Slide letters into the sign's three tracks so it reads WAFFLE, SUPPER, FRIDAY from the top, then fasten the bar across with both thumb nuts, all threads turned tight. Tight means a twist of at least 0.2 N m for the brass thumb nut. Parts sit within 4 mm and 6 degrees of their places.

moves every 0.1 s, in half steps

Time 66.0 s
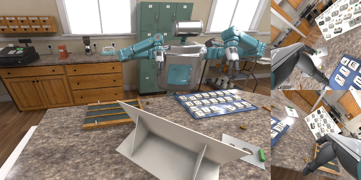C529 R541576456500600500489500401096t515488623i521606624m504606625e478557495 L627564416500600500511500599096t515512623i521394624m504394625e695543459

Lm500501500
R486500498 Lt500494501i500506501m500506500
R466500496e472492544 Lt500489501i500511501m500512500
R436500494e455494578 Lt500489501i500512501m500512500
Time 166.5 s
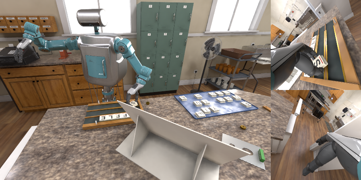C529 R308557473500600500464500407096t515488623i521606624m504606625e290548552 L492620423501600492575505566040t516480625i521426625m504426625e517606503

L384500467496528499500
L384498467496528497500e469506430
L384500467498528498500e459506426
L384500469498528500500e451502425
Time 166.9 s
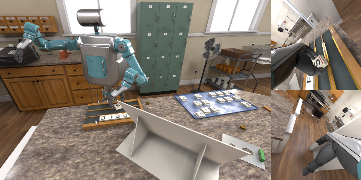C529 R308557473500600500464500407096t515488623i521606624m504606625e290548552 L466620417501600490587504549040t516480625i521426625m504426625e511607488

L384500469498528500500e445500426
L384500467498528498500e437496427
L384500467496528497500e430492430
L387500469496528499500
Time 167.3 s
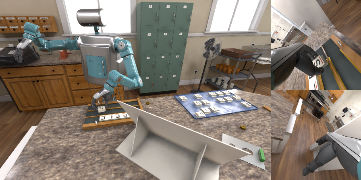C529 R308557473500600500464500407096t515488623i521606624m504606625e290548552 L441620410501599489596502529040t516480625i521426625m504426625e498606472

L409500475498522500500
L438498482498514500500
L469500491
L490500496500502502500
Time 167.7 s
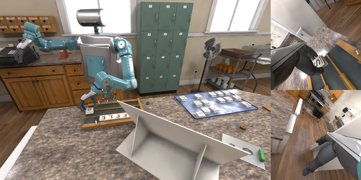C529 R308557473500600500464500407096t515488623i521606624m504606625e290548552 L427620406501599488598501518040t516480625i521426625m504426625e488604465

hold
L500500500
hold
hold
hold
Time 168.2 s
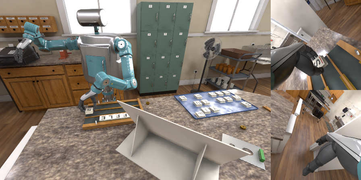C529 R308557473500600500464500407096t515488623i521606624m504606625e290548552 L426620406500599488598502518040t516480625i521426625m504426625e488604465

L500512502498502500500
L502526502494502499500
L502528502
L501522504
